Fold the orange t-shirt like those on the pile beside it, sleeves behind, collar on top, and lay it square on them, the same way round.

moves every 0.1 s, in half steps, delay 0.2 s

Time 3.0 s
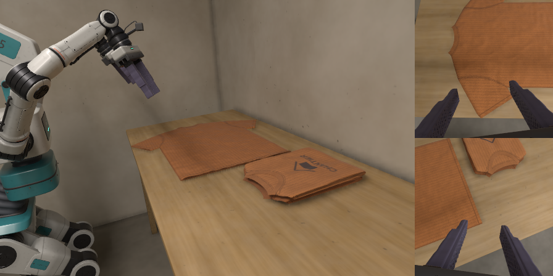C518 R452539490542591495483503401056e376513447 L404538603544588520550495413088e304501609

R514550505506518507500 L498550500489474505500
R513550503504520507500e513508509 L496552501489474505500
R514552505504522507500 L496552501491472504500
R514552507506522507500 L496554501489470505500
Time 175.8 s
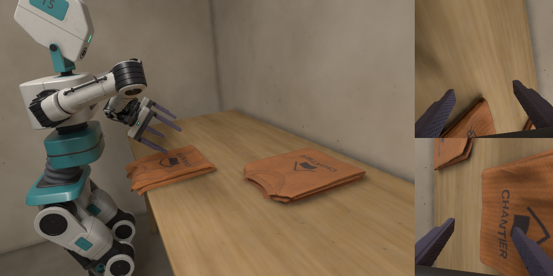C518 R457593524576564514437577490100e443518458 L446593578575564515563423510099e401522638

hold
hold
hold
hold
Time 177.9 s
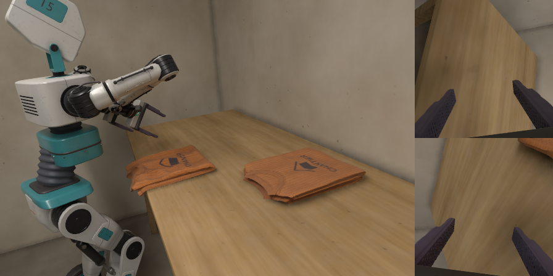C518 R432593587554561558459579455100e459519525 L392593625554561558541421545099e324524648

B497500543
R502500500 B497500533
B498500522
L501500498 B499500510
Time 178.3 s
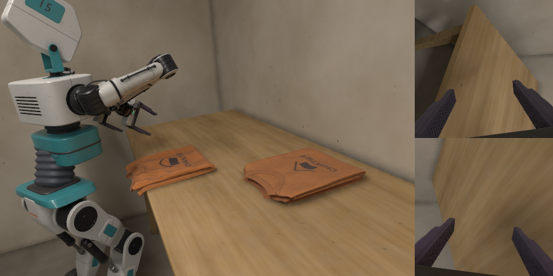C518 R419593602543561566467579448100e456519543 L373593631543561567532421552099e303524643

R501500498 B496500502
L502500500 B486500499
B473500500
B460500500
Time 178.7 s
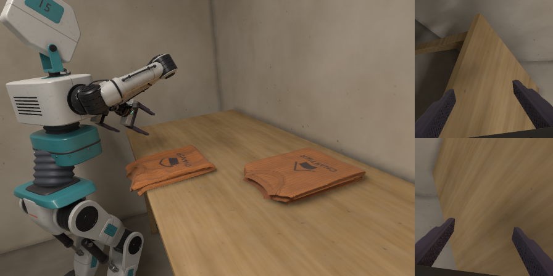C518 R416593603541561567469579447100e455518547 L369593631541561568531421553099e298524640

R498498499 B450500500
B443500500
B439500501
B437500501
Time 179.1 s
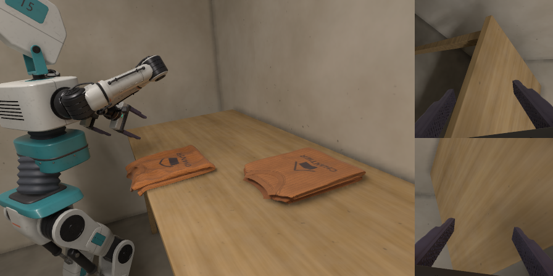C518 R408593589541561567469579447100e447518533 L361593618541562568531421553099e290524627

B437500500
B441500500
B448500500
B458500500
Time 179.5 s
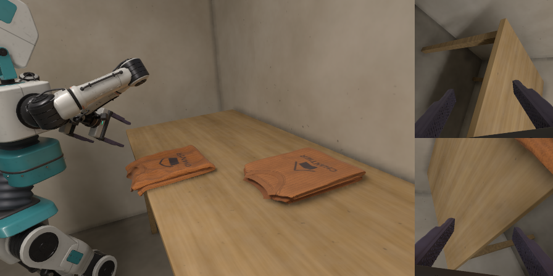C518 R392593563541561567469579447100e433519510 L345593591541561568531421553099e276524603

B469500500
B481500500
B493500499
B499500493
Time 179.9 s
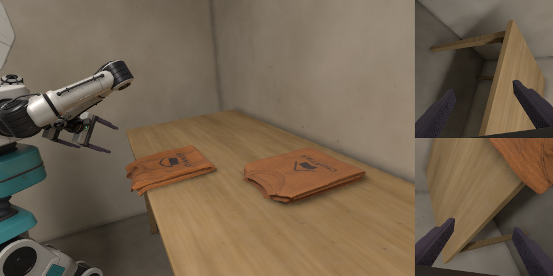C518 R384593548541561568469579447100e423519493 L337593577541561568531421553099e266524586

B499500482
B497500468
R501498498 L501498498 B496500456
B495500446
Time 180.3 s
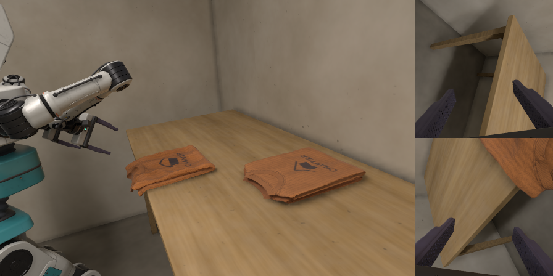C518 R385593546543561566468579448100e422519489 L339593575542561567532421552099e268524586

B494500438
R500500498 B493500432
B493500427
B493500424
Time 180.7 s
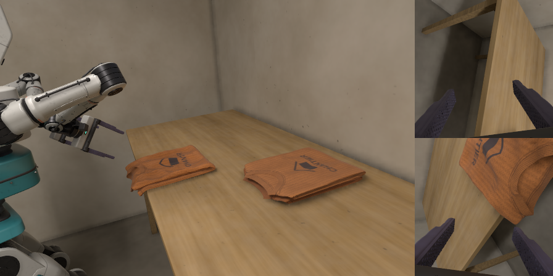C518 R397593527554561557459579455100e423518468 L357593565554561558541421545099e286524588

B493501424
L500500498 B493501426
R500500500 B493500431
L500500500 B494500437
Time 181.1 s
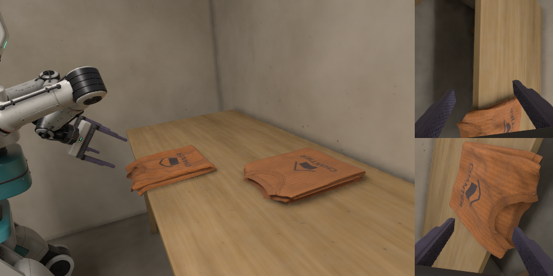C518 R406593502566561544450579465100e418519438 L376593547565561544551421535099e312524586

B495500445
B496500455
B497500466
B498500478
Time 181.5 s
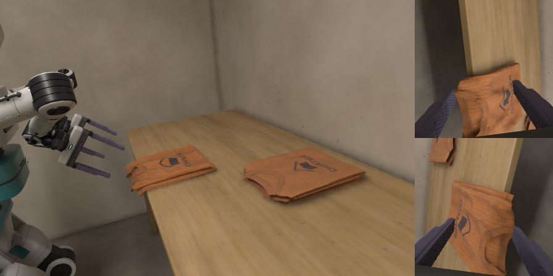C518 R409593482572561532445579474100e409519414 L387593532572561533556421526099e334524580

R499500502 L499500502 B499500491
hold
hold
hold
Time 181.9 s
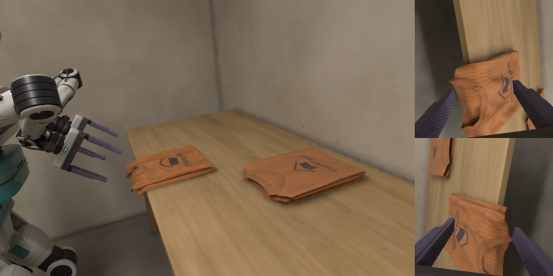C518 R409593474574561527443579478100e404519406 L390593525574561528557421522099e341524577

hold
R501512504501500498528 L500512502500500498529
R500526508 L499526506501500498500
R502534508501500498500 L500534508503500497500
R502534508501500496500 L502534508503500495500
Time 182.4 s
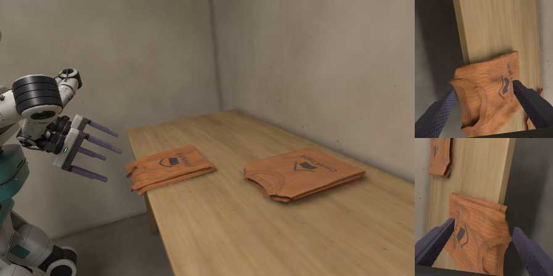C518 R409594474575561527443580479100e405520407 L390594526574561528557421522099e341524577

R502534508503498495500 L503536505501500496500
R506536509 L506538507501500496500
R508538506501500498500 L508538506
R507540504501500496500 L507538504501500498500e510522491
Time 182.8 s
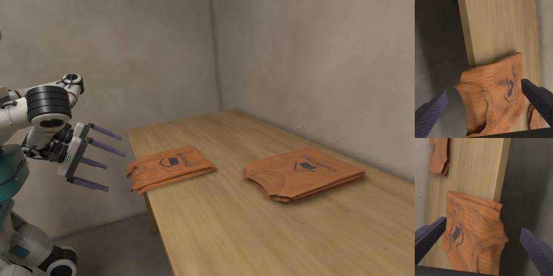C518 R410600476576558528445581479128e406526412 L391600527576558529555419521128e343530576

R507542504 L507542504e516512482
R509544504 L509546504e525492469
R514544505 L514544505e530478462
R516542506e499512515 L515540504e531474458
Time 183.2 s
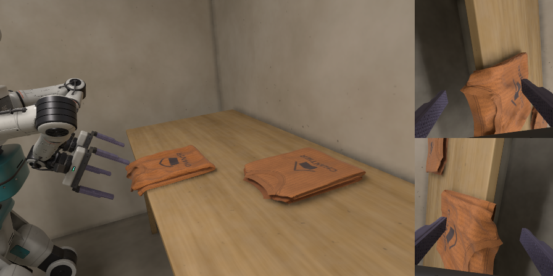C518 R412610478578556529448583480128e407533415 L393610528577556529553417520128e345535574

R518536506e498498519 L518534508e522486464
R520526507e498492517 L521526509e513490478
R528518512e498490509 L527518510e506490490
R536512514e500490500 L534514514e501492496
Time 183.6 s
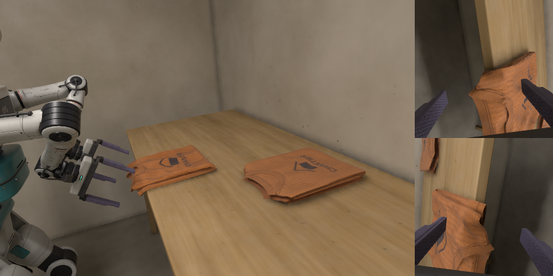C518 R415618479578556529448583480128e406536418 L395618529578556529552417520128e351531566

R541508515e501492494 L539508515e498492500
R541506515e501492494 L541504515e497492503
R536502514e501492494 L538502513e497496503
R534500512e501494494 L536500514
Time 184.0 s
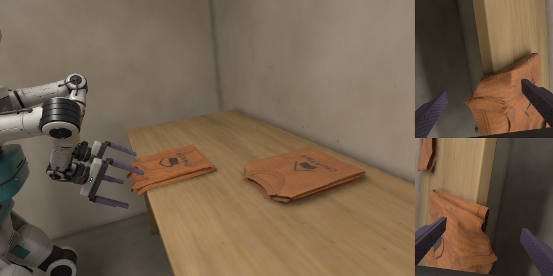C518 R423622482578556529448583480128e406535419 L403622533577556529552417520128e352530564

R534500512e499492496 L534500512e492502516
R534500512 L532500513e487516522
R530500513 L530500511
R527498510 L527500510
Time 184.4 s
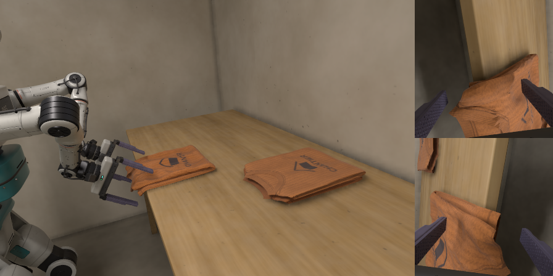C518 R430623484578556529448583480128e406533418 L411622535577556529553417520128e351529566

R516498506 L518498506
hold
hold
hold
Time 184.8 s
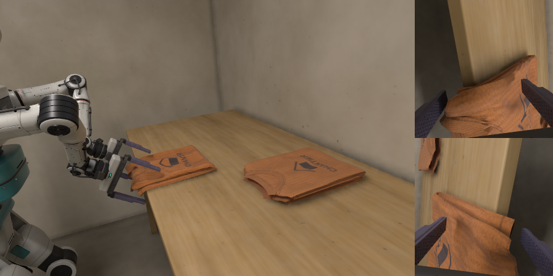C518 R436622486578556529448583480128e406532418 L417623538577556529553417520128e350530568

R500492498502500500496 L500490500500500498496
R500480498502500500488 L500478500500500498488e489494515
R500472500 L498472499e487492515
R498472500500500500476 L496474499500500500476e490486511
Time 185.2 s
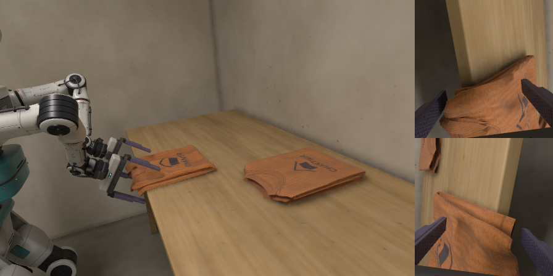C518 R436621486578556529448583481128e406532418 L417621538578556529552417520128e349530568

R498474499 L498474499e494482501
R495476497500500500486 L498474499500500500486
R493480498 L495480497
R493482498500500500486 L493484498500500500486
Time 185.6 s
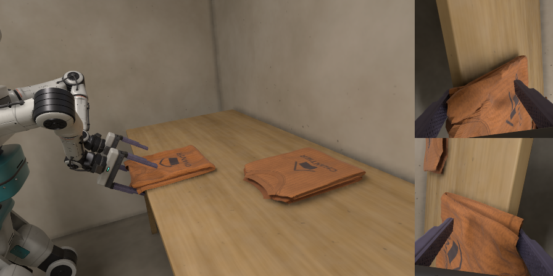C518 R435615486578556529448583481094e406528416 L416615537578556529552417520094e347527570

R493488498 L491490498
R493494498500500500486 L493492498502500500486
R493502498 L493500498
R493506496500500500488 L493506496500500500488
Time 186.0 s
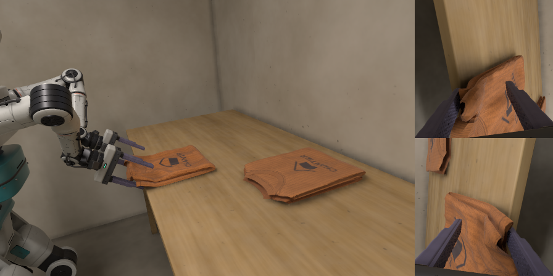C518 R434612486578556530448583481076e406525415 L415612537578556529552417520076e346524571

R491512496 L491512496
R491514498500500500488 L491512496500500500488
R491512498e500504510 L491514498
R493510498500500500490 L493512498500500500490
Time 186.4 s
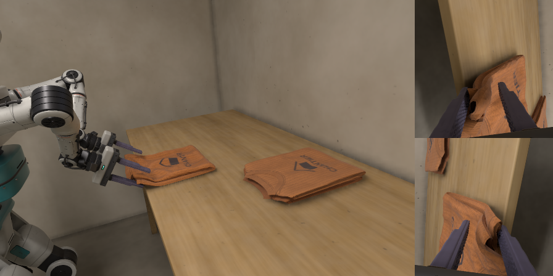C518 R432614485578556529448583481040e406526415 L413613536578556529552417519040e347525571

R493512498 L493512498
R493514496500500500492 L493512498500500500492
R493510498 L493510498
R494508499500500500496 L493510498500500500496
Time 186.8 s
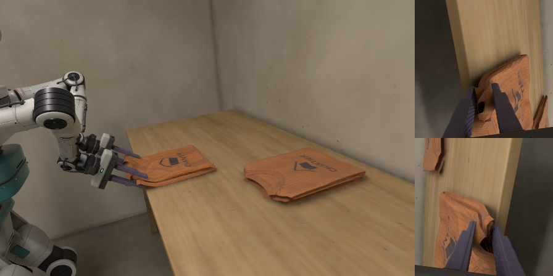C518 R430616484578556530448583481020e406528416 L411616535578556529552417519020e347528570

R494508499 L493510498
R495510497500500500492 L496508499500500500492
R495510497500500500492 L493508498500500500492e503502497
R493510498500500500495 L493510498500500500495e506500492
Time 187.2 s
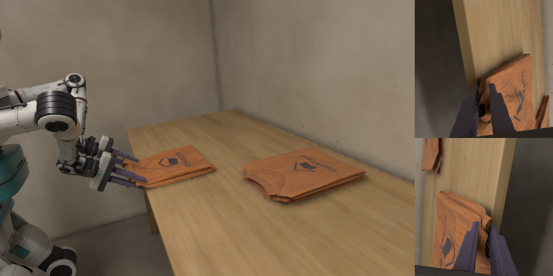C518 R429618484578556530448583481010e406530417 L410618535578555529552417519010e348530570

R495508497499500502495 L496508499500500500495e505498495
R495506497499500502495 L498504500500500502495
R498506499 L498504500499500502500
hold
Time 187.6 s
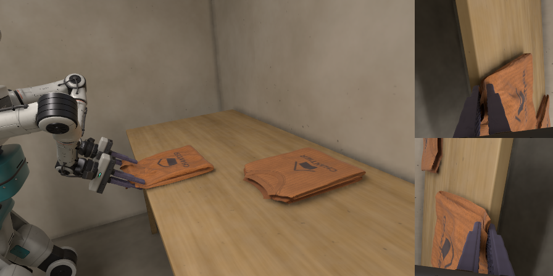C518 R429619484578555530448584481009e406531418 L409619535579555529551416519010e349530569

hold
hold
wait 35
R498492499496500507500 L500490500499500506500
R500478498494500510500 L500476502498498509500
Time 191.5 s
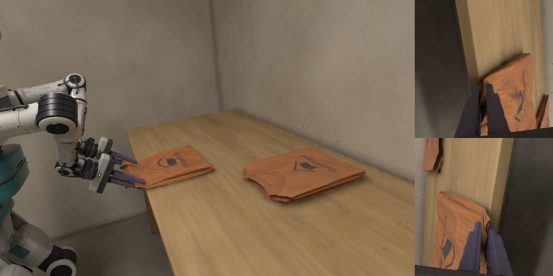C518 R429619484578554530449584482009e406531418 L409619535579555529551416519009e349530569

R502466500496500507500 L502466501498498507500
R506462501 L507460502
R507460504 L509460504
R511460503e493464489 L511460503
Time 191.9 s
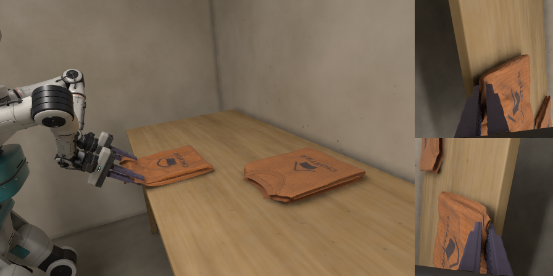C518 R429614484576559528445581479008e406526415 L410613535576558529554419520008e347525570

R514460505e492462492 L512460505
R514458505 L514458505
R514456505 L514456505e484464502
R514458505 L514456505e484464500
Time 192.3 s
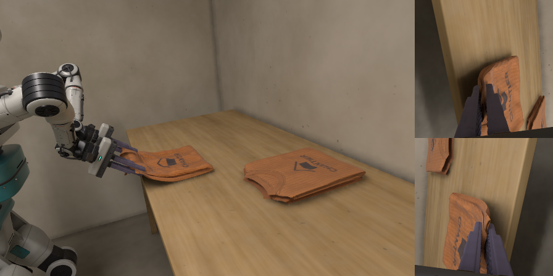C518 R431605485576559528445581479008e404519413 L412605536576558529554419520008e344518572

R516458506 L516456506e482468502
R518456506 L518456508e482470502
R518454506 L518456506e482472502
R520454505 L518456506e482474502
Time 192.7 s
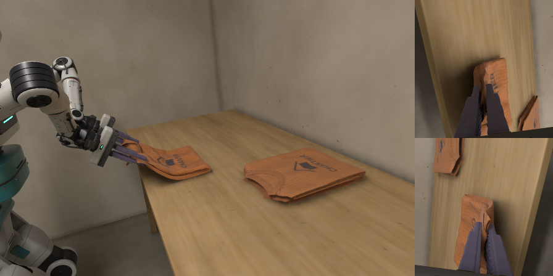C518 R434595486576559528445581479008e402512410 L415595537576558529554419520008e340511572

R520454507501500498500 L520454507501500498500e483474504
R521454509 L521454509e484474500
R523454509 L523454509e484474500
R522454507 L523454509e484476500
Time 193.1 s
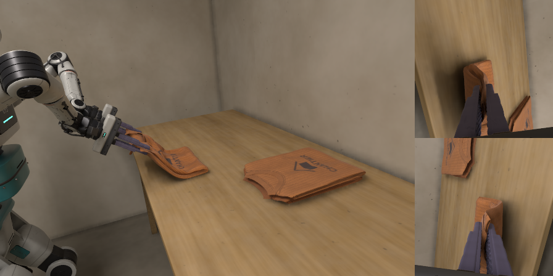C518 R438585487576558529446581479008e400506407 L420585539577557529554418520008e336505573

R522454507 L523454509500500498500e485480497
R525456508501500498500 L523456509
R525456510501500496500 L525456508501500498500
R527456510 L527456510501500498500
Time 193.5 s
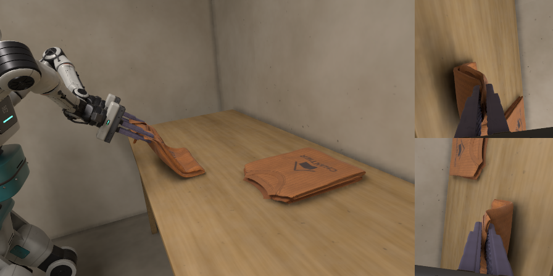C518 R444575489576558529446582480008e397501404 L425575541577557529553418520008e333500572

R525458510501500498500 L527458510501500496500
R527458510501500498500 L527456510501500496500
R527458510501500496500 L527458510501500496500
R525458510e491484504 L525458510e494484491
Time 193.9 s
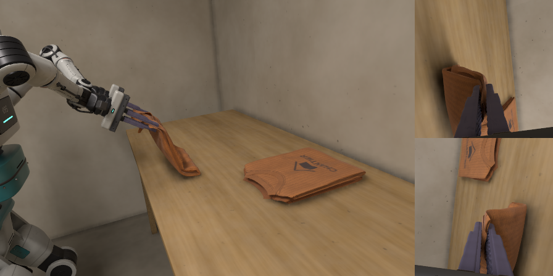C518 R449566491578556529448583480008e396499403 L430566543578555530551416519008e331497572

R525458508501500496500e491484504 L525458510501500498500
R525458508 L523458509501500498500
R520460507501500498500 L520460507501500496500
R520460507501500498500 L520458507503500495500
